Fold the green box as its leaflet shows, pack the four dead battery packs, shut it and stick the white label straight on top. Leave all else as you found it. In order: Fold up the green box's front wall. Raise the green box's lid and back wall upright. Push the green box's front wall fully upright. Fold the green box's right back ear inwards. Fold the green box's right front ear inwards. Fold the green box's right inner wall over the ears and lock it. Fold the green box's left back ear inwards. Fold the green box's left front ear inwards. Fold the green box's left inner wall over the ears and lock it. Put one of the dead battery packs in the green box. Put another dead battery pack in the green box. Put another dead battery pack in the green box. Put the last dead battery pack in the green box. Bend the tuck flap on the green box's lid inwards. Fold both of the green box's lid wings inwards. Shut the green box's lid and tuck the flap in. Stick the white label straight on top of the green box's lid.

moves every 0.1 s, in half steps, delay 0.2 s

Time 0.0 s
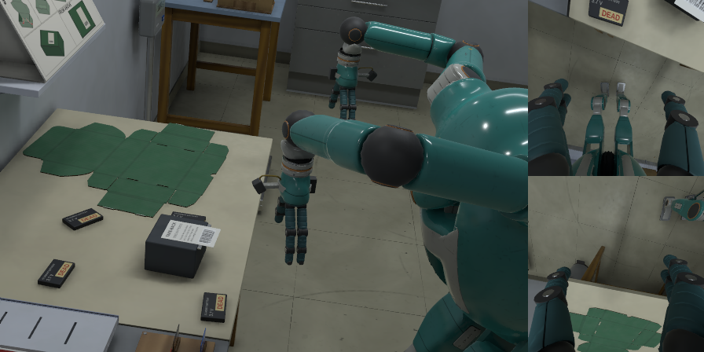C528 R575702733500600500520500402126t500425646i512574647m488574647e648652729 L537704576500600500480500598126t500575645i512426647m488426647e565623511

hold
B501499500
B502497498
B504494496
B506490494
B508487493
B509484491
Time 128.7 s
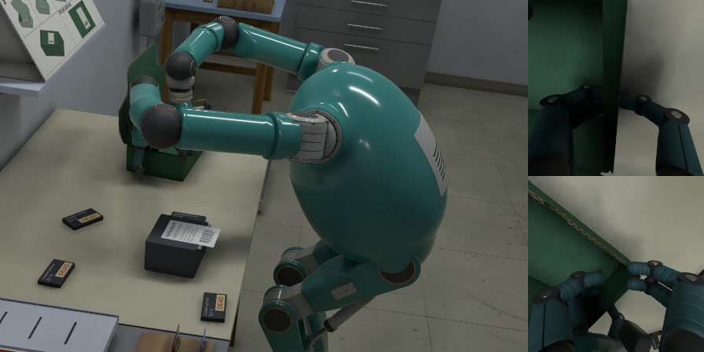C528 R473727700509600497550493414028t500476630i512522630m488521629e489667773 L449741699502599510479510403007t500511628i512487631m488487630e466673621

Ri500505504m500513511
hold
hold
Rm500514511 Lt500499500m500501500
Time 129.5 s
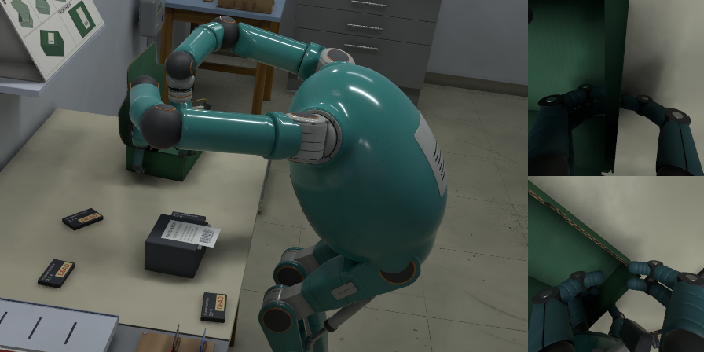C528 R472727700509600496550493414029t500476630i512523631m488521630e489667773 L449740699502599510479510403009t500512628i512487631m488487630e467673621

hold
Rm500515510 Lm500501499
R498532504i500503503 Lt500501499i500499499m500500499
R498516504
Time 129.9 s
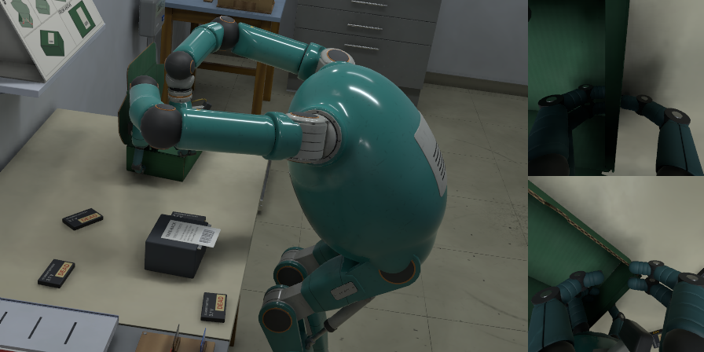C528 R472727700509600496550493414030t500476630i512524631m488522630e489667773 L449740699502599510479510403008t500512628i512487631m488487630e467673621

R500500503 Lt500504500i500497500m500497500
R507490500i500501501 Lt500509501i500493500m500492500
R516482495i500498498m500511505 Lt500508502m500492501
R524474494i500497497m500507502 Lt500506502i500495500
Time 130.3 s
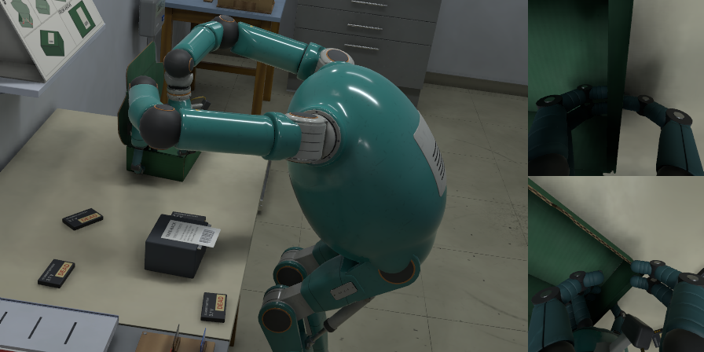C528 R472725700509600498550494413034t500476630i512527634m488528635e489666773 L448741699503599510479510403012t500514627i512485630m488486630e466673621

R528470504m500494496
R524464544501506502500i500498499m500489494e515470546
R518458589501514504500m500488493 Lt500501500
R511462613501518504500m500492495
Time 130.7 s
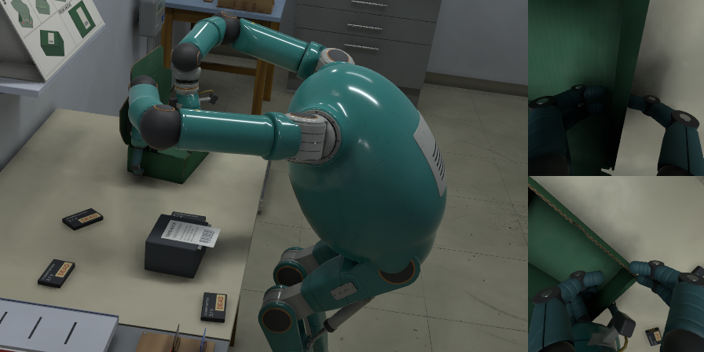C528 R478718703509600500548495413034t500476630i512524631m488531636e491661777 L448741698503599510479511403025t500522629i512479630m488479630e467672621

R506474616502516503500m500496497 L500502500
R500486618502516503500e551490599
R494492620501518504500
R494494623501518504500
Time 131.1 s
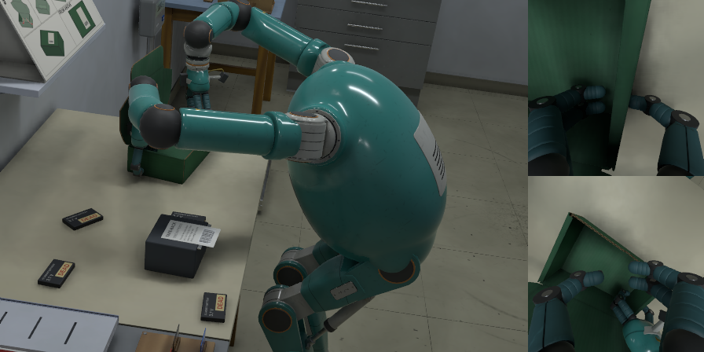C528 R479712725505600499538497408030t500476630i512523631m488524631e498658794 L448741699503599510479510403026t500522629i512479630m488479630e467672621

R494496620502516503500
R493494619502516503500e573502575
R495496618502516503500e573502565
R495496602502514503500e565502551
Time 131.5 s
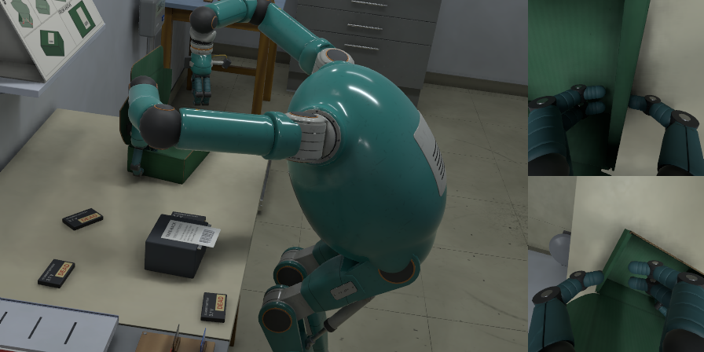C528 R477711752502600499526499403030t500476630i512523631m488523631e512659815 L448741699503599510479510403026t500522629i512479630m488479630e467672621

R496496576501510502500
R496498541501506502500
R499500511
hold
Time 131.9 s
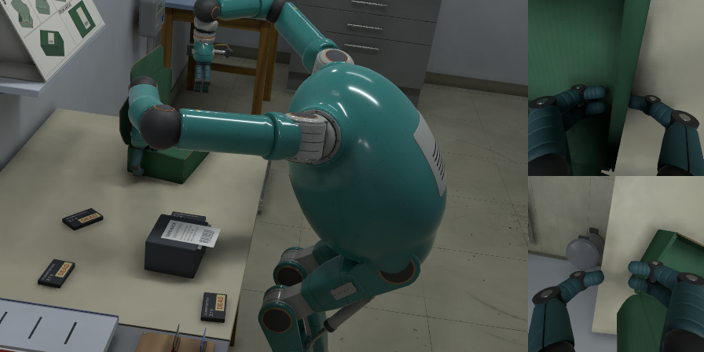C528 R476710772500600499517500401030t500476630i512523631m488523631e526659827 L448741699503599510479510403026t500522629i512479630m488479630e467673621

hold
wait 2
L501500502
L503500500
hold
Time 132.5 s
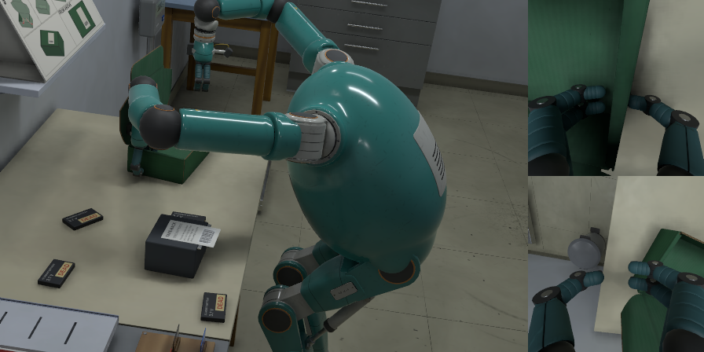C528 R476710772499600500516500401030t500476630i512523631m488523631e527659828 L448741699503599510479510403026t500522629i512479630m488479630e467673621

hold
L500500500
hold
L500486497494500502500
L501462494482502503500
L504436492481504505500e500456523
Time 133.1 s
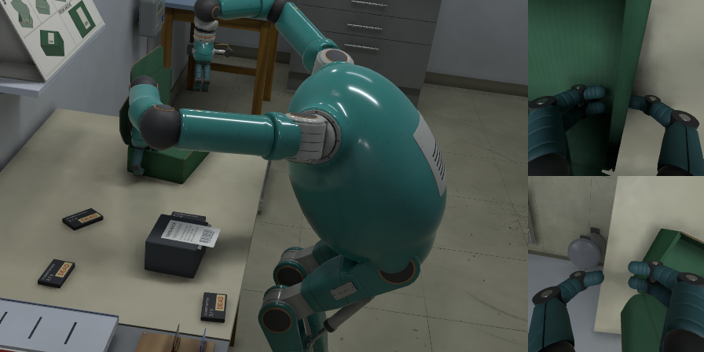C528 R476710772499600500516500401030t500476630i512523631m488523631e527659828 L449741699503599510479510403026t500522629i512479630m488479630e467673621

R500502500 L505414491491506502500e508452504
L499410473497510500500t500508500i500491500m500492500e515458483
L485428448499518498500t500513504i500483508m500483508e521472461
L471454426500526500500t500517512i500476516m500476516e526486445
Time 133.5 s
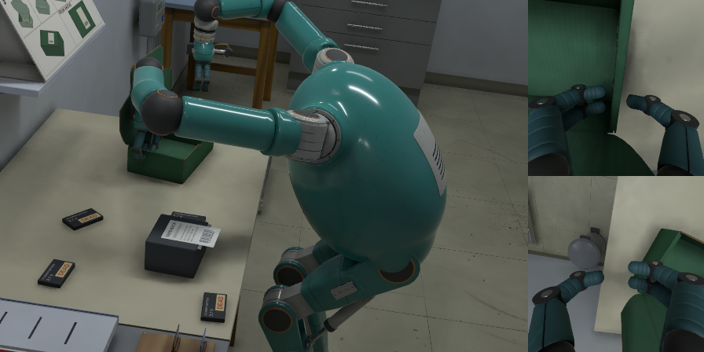C528 R476710772499600500516500401030t500476630i512523631m488523631e527659828 L449727697500600500476500403026t500522629i512479630m488479630e467664624

L463482412500530500500t500527516i500473515m500473515e528500438
L460504405499530498500t500523511i500476508m500476508e531506436
R500498500 L457516402500530500500t500520505i500484502m500484502
L458528403500526500500
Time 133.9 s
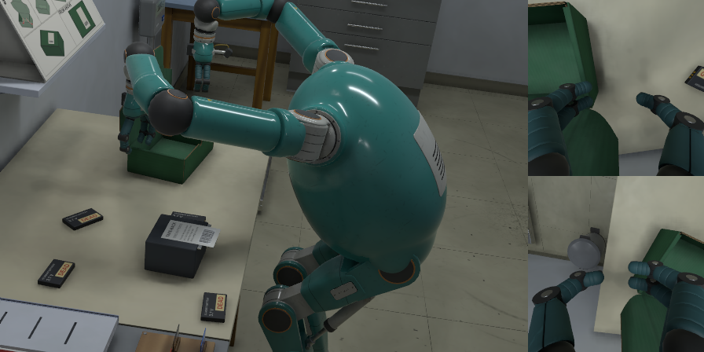C528 R476710772499600500516500401030t500476630i512523631m488523631e527659828 L444717682500600500459500409068t500540640i512455644m488455644e472661613

L460534405498520501500
L460536405498516501500t500503500i500499500m500499500
L461538404500514500500
L461538404500514500500
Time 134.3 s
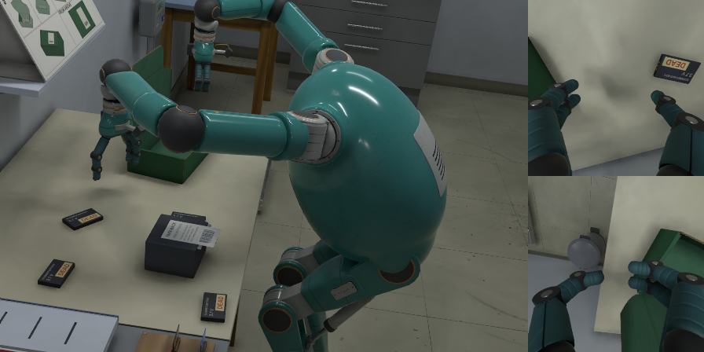C528 R476710772499600500516500401030t500476630i512523631m488523631e527659828 L434722660500600500442500418103t500560645i512440646m488440646e479664600

L461538404498514501500
L468530426498512501500
L481516456
L492506483
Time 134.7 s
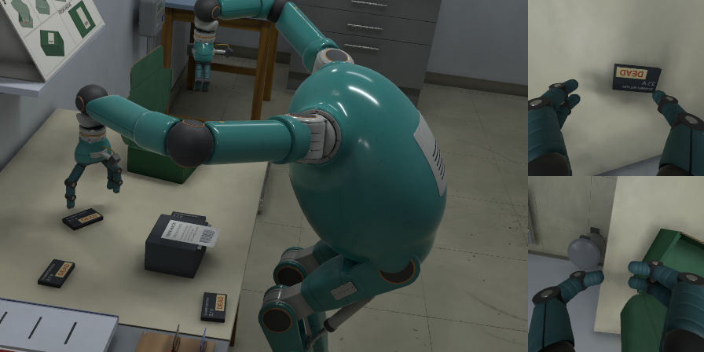C528 R476710772499600500516500401030t500476630i512523631m488523631e527659828 L426730639501600500434501425105t500562646i512440646m488440646e484668593

hold
hold
hold
L496512498t500497500i500502500m500502500
L492526496t500491501i500506501m500506501
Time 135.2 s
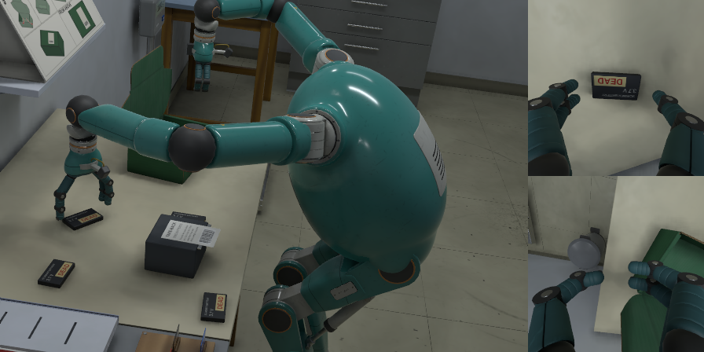C528 R476710772499600500516500401030t500476630i512523631m488523631e527659828 L423733633501600500432500427105t500562646i512440646m488440646e485669592

L493532498t500497500i500502500m500502500
L497528500t500493501i500505501m500505501e497504502
L500522500t500501500i500502500m500502500e498500501
L500516500t500493500i500511500m500511500
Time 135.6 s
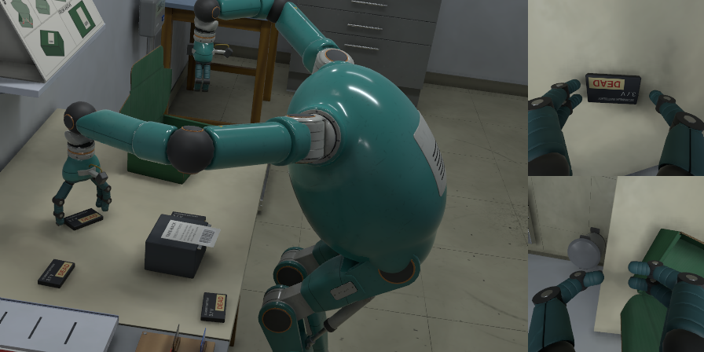C528 R476710772499600500516500401030t500476630i512523631m488523631e527659828 L422737633501600500432500427096t500556646i512443647m488443647e484670593

Lt500492499i500511500m500511500
Lt500491499i500511499m500511499
L500510497t500492499i500512494m500512494
Lt500493497i500512491m500512491
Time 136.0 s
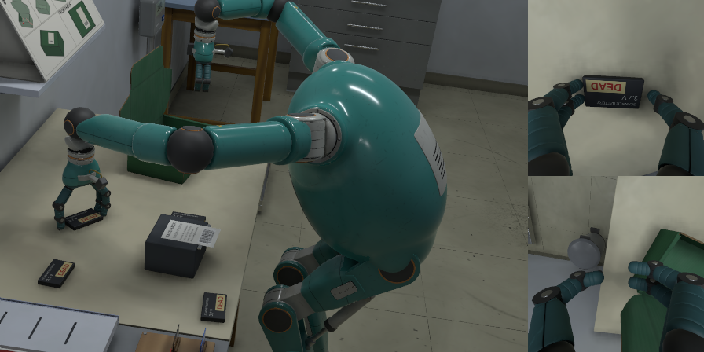C528 R477710772499600500516500401030t500476630i512523631m488523631e527659828 L422740633500600500432500427088t500553646i512448647m488449647e484670593

L502506499t500501500i500503500m500501501
L500502497t500493501i500504504m500504504
L500494500t500485502i500507506m500507506
L500488500t500484500i500511502m500512502
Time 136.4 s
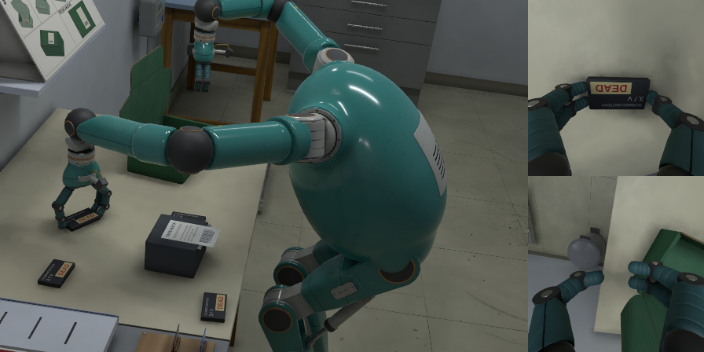C528 R476710772499600500516500401030t500476630i512523631m488523631e527659828 L422740633500600500432500427078t500551644i512456641m488456641e484670593

L500476500t500481499i500516497m500516497
L500464500i500517496m500517495
L500472500m500516496
hold
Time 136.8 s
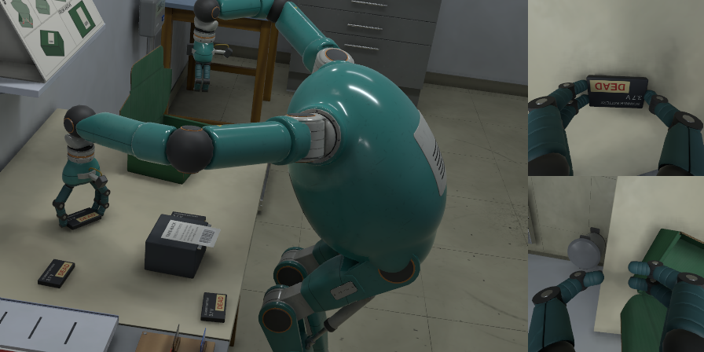C528 R476710772499600500516500401030t500476630i512523631m488523631e527659828 L422738633501600500432500427077t500549646i512455646m488455646e484670593

Li500514498m500514498
hold
L504498505500502500500
L522482531
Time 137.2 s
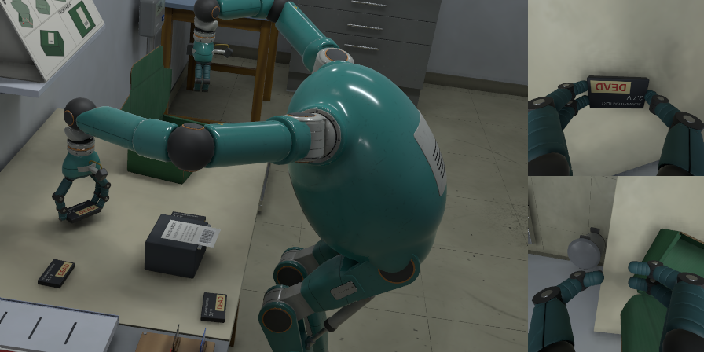C528 R476710772499600500516500401030t500476630i512523631m488523631e527659828 L422734633500600500432500427076t500549645i512456644m488456644e485669593

L542466561500504500500
L555462581500514500500
L557466587500522500500
L558470589500526500500e486484521
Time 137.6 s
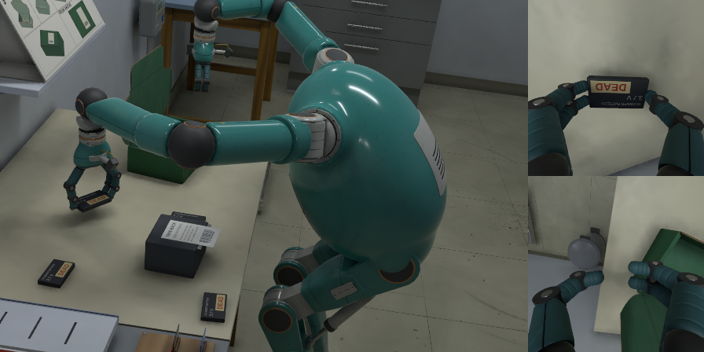C528 R476710772499600500516500401030t500476630i512523631m488523631e527659828 L428729642500600500430500429076t500549645i512456644m488456644e485667593

L558472589502528499500e482484526
L560470590500528497500e474486538
L558468589499526498500
L558470592502526499500
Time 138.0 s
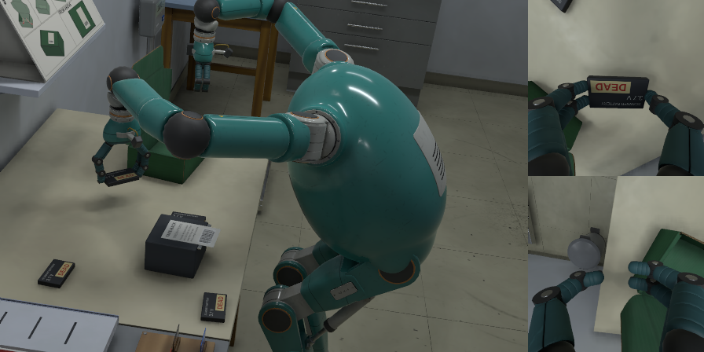C528 R476710772499600500516500401030t500476630i512523631m488523631e527659828 L441723661500600500417500444076t500549645i512456644m488456644e482664597

L555474591502530499500
L549480593502540499500
L543490598500550500500e463492579
L537496603500556500500e464492591
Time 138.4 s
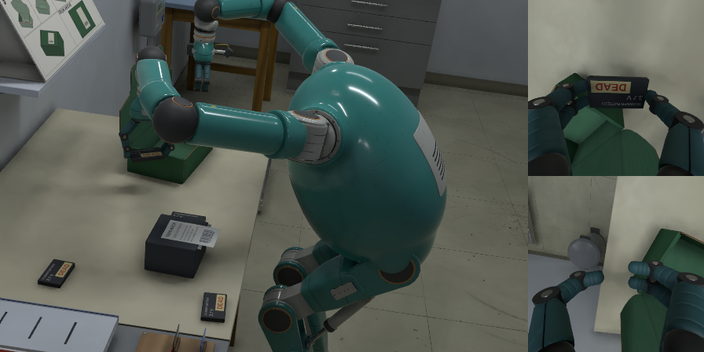C528 R476710772499600500516500401030t500476630i512523631m488523631e527659828 L454716682500600500406500465076t500549645i512456644m488456644e475662608

L532502604500560500500
L528514595502560499500
L519530581502552499500
L505560552500530500500
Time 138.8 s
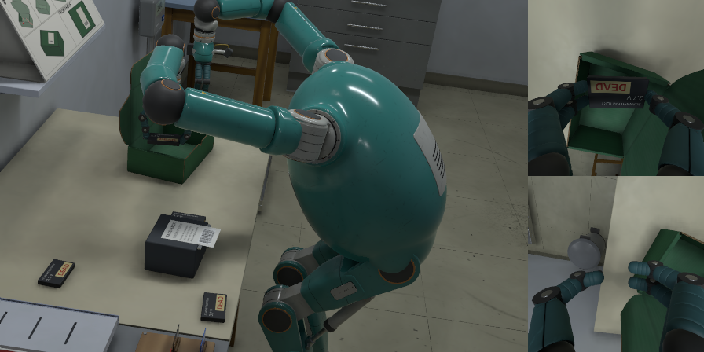C528 R476710772499600500516500401030t500476630i512523631m488523631e527659828 L462716704500600499400500508076t500549645i512456644m488456644e467661627

L491584525
L490584507
L496570501
L499544498
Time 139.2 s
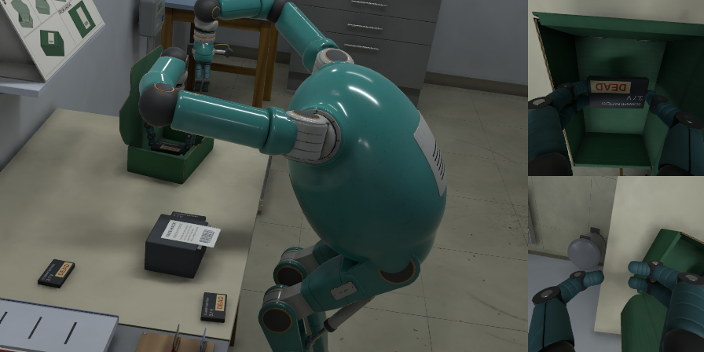C528 R476710772499600500516500401030t500476630i512523631m488523631e527659828 L462731714501600499404501526076t500549645i512456644m488456644e463668639

L499522498t500486499i500511499m500511499
L500508500t500495500i500504500m500504500
Lt500501500i500499501m500499501
L500502500t500502500i500498502m500498502
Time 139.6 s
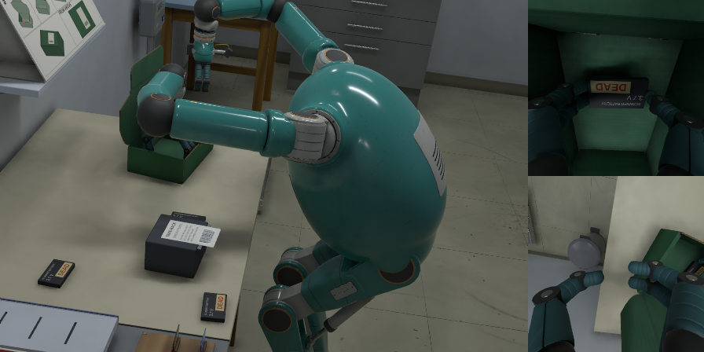C528 R476710772499600500516500401030t500476630i512523631m488523631e527659828 L462739714500600499403500526077t500550645i512456644m488456644e462674639

Lt500503500i500497502m500497502
Lt500504500i500496501m500496501
Lt500504500i500493501m500493501
Lt500501500i500493501m500492501
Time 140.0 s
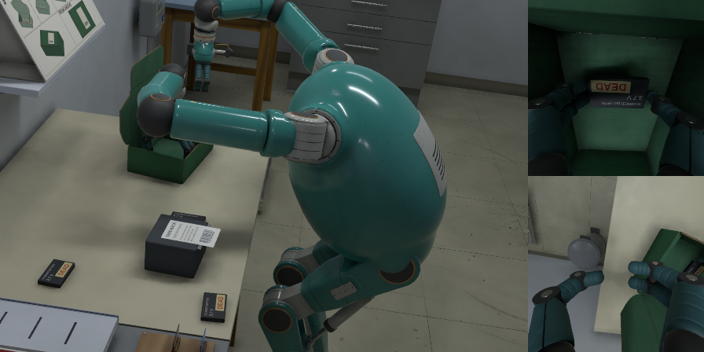C528 R476710772499600500516500401030t500476630i512523631m488523631e527659828 L462739714500600500403500526082t500552645i512454646m488454646e462674639

Lt500498500i500493501
hold
Li500496500m500497500
Lm500498500
L502500499m500499500
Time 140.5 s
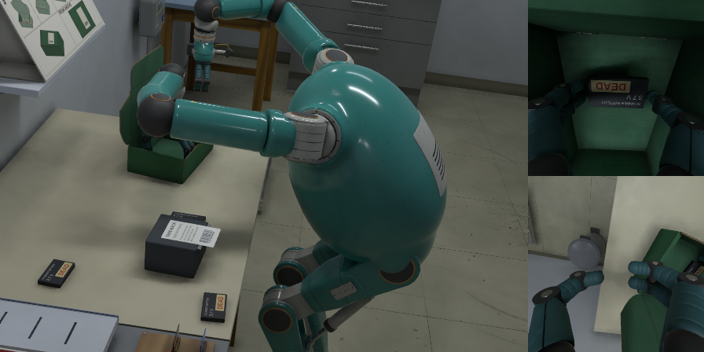C528 R476710772499600500516500401030t500476630i512523631m488523631e527659828 L462739714501600500403501526089t500552645i512448647m488446647e462674639

L502488499i500498500e502486499
L503448500m500501499e504464499
L506408498501502502500i500502500m500503500
L512402483500508500500i500503500
L515416463500516500500t500506500i500497500m500495500
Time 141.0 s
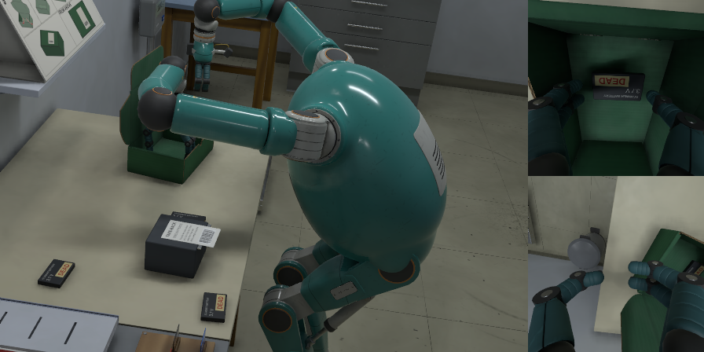C528 R476710772499600500516500401030t500476630i512523631m488523631e527659828 L463728714500600500404500527089t500552645i512446647m488447647e463668639

L509448433500534500500t500509500i500493500m500492500
L502478405499552498500
L496494390499560498500
L490500389499556498500
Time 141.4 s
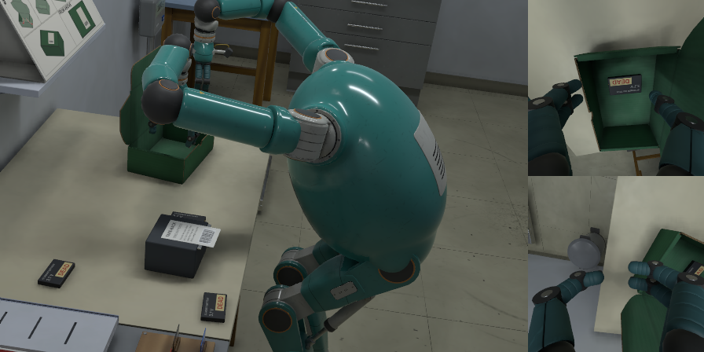C528 R476710772499600500516500401030t500476630i512523631m488523631e527659828 L465716703500600500411499545099t500558645i512443647m488442647e466662631

L480508389499538498500
L468514393500522500500e554502410
L462516395500514500500
L459516395500512500500
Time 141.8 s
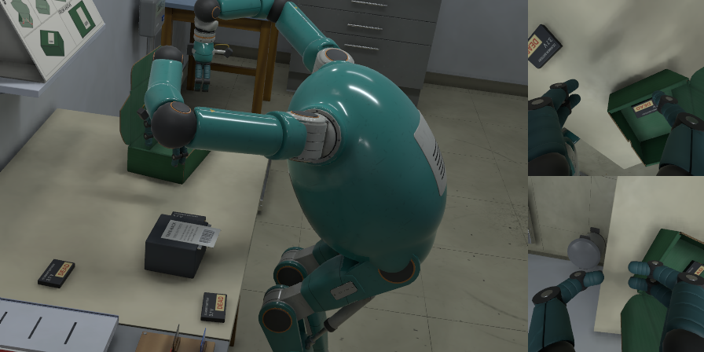C528 R476710772499600500516500401030t500476630i512523631m488523631e527659828 L460717675500600500432500574104t500561645i512440647m488440647e478664603

L458516393498514501500
L459518395497518500500
L459518395500524500500
L459518395500530500500
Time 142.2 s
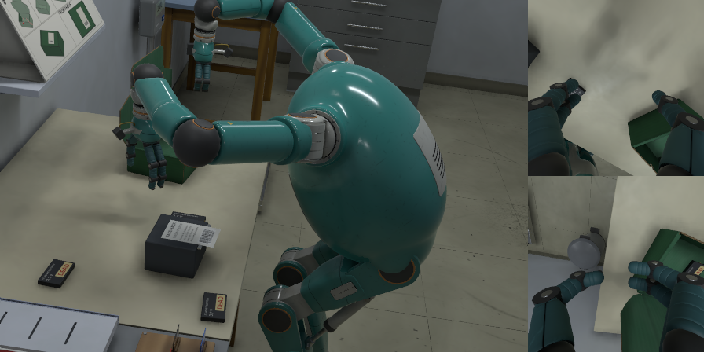C528 R476710772499600500516500401030t500476630i512523631m488523631e527659828 L452720655500600500439500580104t500561645i512440647m488440647e487665591

L457516395498534501500
L458516396498534501500
L458516396498534501500
L458518396498534501500
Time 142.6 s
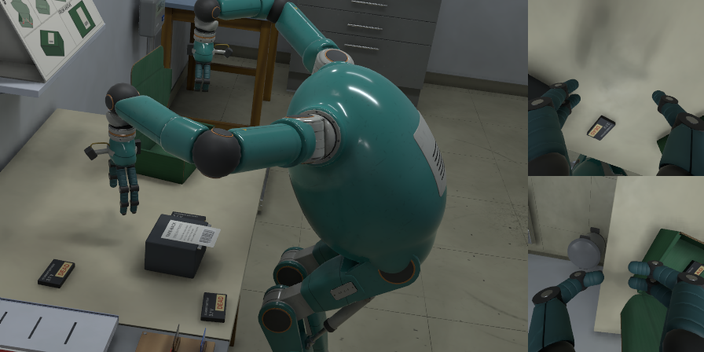C528 R476710772499600500516500401030t500476630i512523631m488523631e527659828 L442724629501600500462500592104t500561645i512440647m488440647e499665581

L458518393498534501500
L458516393500534500500
L459516395500534500500e497500502
L458518396498534501500
